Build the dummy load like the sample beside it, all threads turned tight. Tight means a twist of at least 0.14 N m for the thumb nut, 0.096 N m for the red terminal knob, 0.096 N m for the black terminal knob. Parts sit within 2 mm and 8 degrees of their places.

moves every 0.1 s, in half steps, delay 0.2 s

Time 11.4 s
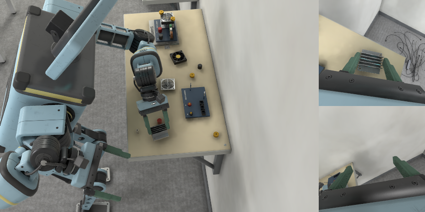C555 R468731357586550491482513402110e359742335 L490802436522576439406499465062e470789541

L535484533502464499500
L533486534502464499500
L532486532500464500500
L533488534500464500500
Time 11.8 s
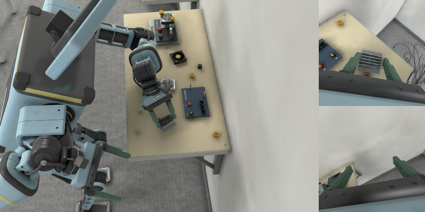C555 R468731357586550491482513402110e359742335 L497798443538576448420499441062e471788542

L533488534500464500500
L533488534500464500500
L533488534500464500500
L531490535502464499500
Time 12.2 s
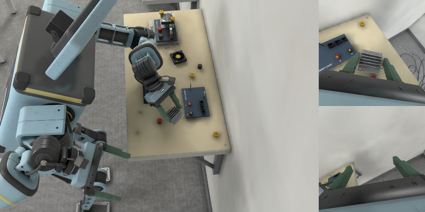C555 R468731357586550491482513402110e359742335 L505795451551576460439499421062e471787543

L531490535503464501500e509480500
L531492535501464502500e513466506
L532492537500464500500e515460510
L531492538500464500500e514460508
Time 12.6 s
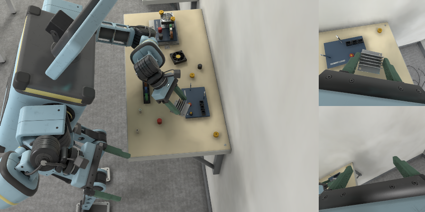C555 R468731357586550491482513402110e359742335 L512793458559577476463499407062e472784542

L530494536500466500500e512460505
L528494533502468499500e511460503
L524496530502470499500e510462501
L521498525500474500500e508464502
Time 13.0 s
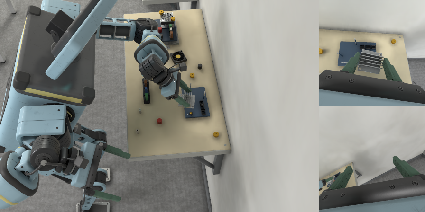C555 R468731357586550491482513402110e359742335 L519792466564577492489499401062e475775544

L515498519500482500500e506472503
L510498513500488500500e504480500
L506500506e503490501
L503498501500498500500
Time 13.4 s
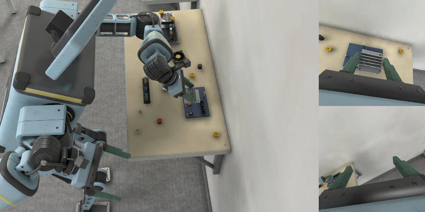C555 R468731357586550491482513402110e359742335 L523791471564577504506499400062e477768544

L500500500
hold
L499500503
L504502511e499488514
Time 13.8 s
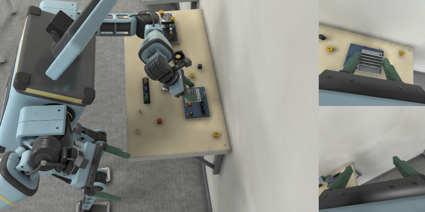C555 R468731357586550491482513402110e359742335 L524791472564577505508499400062e478766544

L510502522e498478524
L514502529e494482531
L516504532e493494532
L517504534e492500530
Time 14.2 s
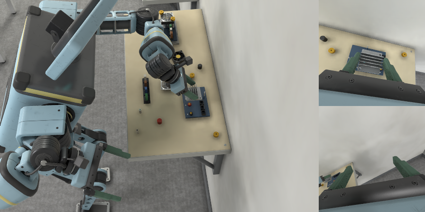C555 R468731357586550491482513402110e359742335 L525792475564577505508499400062e477764547

L516504532499500498500
L513504527
L510504522
L507504517
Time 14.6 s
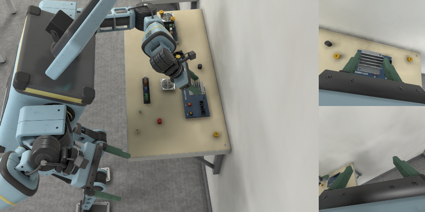C555 R468731357586550491482513402110e359742335 L529793482564576504508499400062e476763554

L505504509
L502506503
L501508502
L500510500
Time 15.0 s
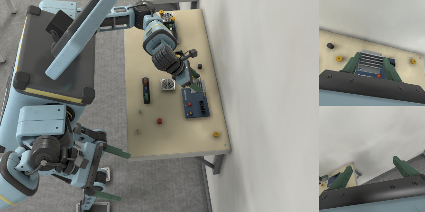C555 R468731357586550491482513402110e359742335 L530794485564576504508499400062e474764557

L500510500
L500508500
hold
hold
